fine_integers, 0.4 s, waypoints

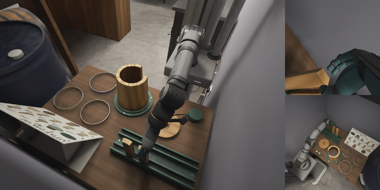R 706 2 1016, -2 -26 -97, 100 -1 -1, 32, tips 12 17 104, 20 61 105, 5 62 105. Base. Camera 895 71 1557, -57 -25 -78, -42 91 2
70599,153,101610,21019,20748,-2891,3236,1250,1659,10401,1999,6143,10510,538,6166,10522,0,0,0

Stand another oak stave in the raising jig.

70903,224,99003,20898,20826,-2801,3215,1222,1605,10395,1942,6162,10517,537,6171,10518,-2,12,-1
